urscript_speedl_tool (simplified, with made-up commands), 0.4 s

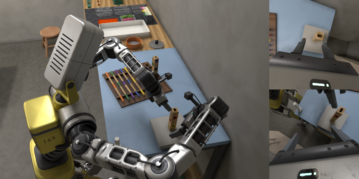R 187 751 604, -43 85 31, 58 0 81, 110. L 154 800 773, 50 85 14, 25 0 -97, 56. Base. Camera 1005, 0 68 74, 100 0 0

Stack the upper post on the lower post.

right: speedl(in_tool([0.000, 0.000, 0.000, 0.00, 0.00, 0.00]), a=5)
right: rq_move(0)
left: speedl(in_tool([0.025, -0.206, -0.045, 0.04, 0.01, -0.07]), a=5)
left: rq_move(124)
set_base([0.000, 0.000, 0.000])
